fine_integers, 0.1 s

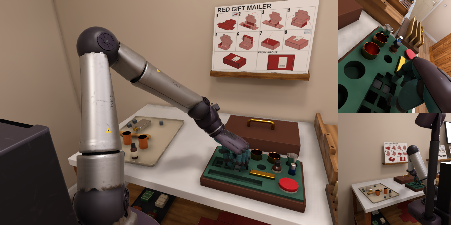R 442 -228 55, 0 -7 -100, -2 -100 7, 17, tips 15 25 124, 15 70 126, 6 43 74, -10 40 65, -21 39 59. Base. Camera -203 -313 521, 82 42 -39, 42 -90 -7
44156,-22842,5519,30763,-345,14,1716,1468,2465,12395,1466,7045,12560,621,4318,7359,-1004,3994,6523,-2110,3876,5943,0,0,0

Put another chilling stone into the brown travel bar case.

44131,-22294,7372,30840,-479,-39,1692,1484,2543,12394,1436,6984,12526,606,4332,7433,-1009,3998,6538,-2158,3874,5928,-12,-5,5
